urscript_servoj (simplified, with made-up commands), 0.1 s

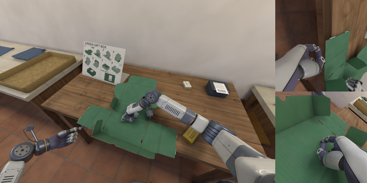R joints 40 27 -53 94 74 -68 -32, 477 -21 6, -13 7 -99, 18 98 5, 0, tips 33 78 94, 29 110 121, 6 40 64, -10 37 59, -22 38 55. L joints -17 34 14 101 94 -63 71, 438 283 27, 27 -96 5, -50 -9 86, 0, tips 32 -78 94, 28 -110 121, 6 -41 64, -10 -37 59, -22 -37 55. Torso joints 668. Base. Head -7 45. Camera 128 -10 603, 71 -9 -70, -12 -99 0
right: servoj([0.6926, 0.4792, -0.9272, 1.6368, 1.2973, -1.1901, -0.5626])
right: rq_move(255)
right: set_thumb([0.033, 0.078, 0.094])
right: set_index([0.029, 0.110, 0.121])
right: set_middle([0.006, 0.040, 0.064])
right: set_ring([-0.010, 0.037, 0.059])
right: set_little([-0.022, 0.038, 0.055])
left: servoj([-0.3002, 0.5939, 0.2381, 1.7687, 1.6360, -1.1016, 1.2420])
left: rq_move(255)
left: set_thumb([0.032, -0.078, 0.094])
left: set_index([0.028, -0.110, 0.121])
left: set_middle([0.006, -0.041, 0.064])
left: set_ring([-0.010, -0.037, 0.059])
left: set_little([-0.022, -0.037, 0.055])
set_torso([0.668])
set_base([0.000, 0.000, 0.0000])
set_head([-0.1248, 0.7808])

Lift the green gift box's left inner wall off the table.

right: servoj([0.7043, 0.4679, -0.9634, 1.6164, 1.2542, -1.2224, -0.5393])
right: set_index([0.026, 0.085, 0.126])
left: servoj([-0.2483, 0.5658, 0.2231, 1.7000, 1.6543, -1.0886, 1.1839])
left: set_ring([-0.010, -0.038, 0.059])
left: set_little([-0.021, -0.037, 0.055])
set_torso([0.667])
set_base([0.000, 0.000, -0.0001])
